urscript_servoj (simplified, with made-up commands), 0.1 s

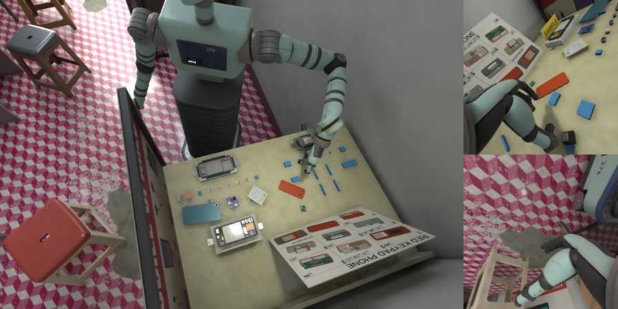R joints -11 18 7 38 -36 29 -106, 185 -491 469, 81 -51 -27, 3 50 -87, 81, tips 13 -10 103, 18 89 104, 3 90 105. L joints -24 72 24 113 90 -59 28, 377 485 881, 1 -12 -99, -100 -2 0, 33, tips 13 -8 92, 13 -71 93, 5 -36 62. Torso joints 229. Base. Camera 800 199 1759, -42 -2 -91, -17 98 6
right: servoj([-0.1940, 0.3198, 0.1282, 0.6675, -0.6218, 0.5098, -1.8428])
right: rq_move(0)
right: set_thumb([0.013, -0.010, 0.103])
right: set_index([0.018, 0.089, 0.104])
right: set_middle([0.003, 0.090, 0.105])
left: servoj([-0.4154, 1.2579, 0.4116, 1.9704, 1.5710, -1.0227, 0.4837])
left: rq_move(150)
left: set_thumb([0.013, -0.008, 0.092])
left: set_index([0.013, -0.071, 0.093])
left: set_middle([0.005, -0.036, 0.062])
set_torso([0.229])
set_base([0.000, 0.000, 0.0000])

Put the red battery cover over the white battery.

right: servoj([-0.1915, 0.3193, 0.1293, 0.6619, -0.6223, 0.5129, -1.8459])
left: servoj([-0.1470, 1.3099, 0.1950, 1.8239, 1.6854, -1.0340, 0.3072])
left: set_thumb([0.013, -0.008, 0.093])
left: set_index([0.012, -0.071, 0.093])
left: set_middle([0.005, -0.036, 0.061])
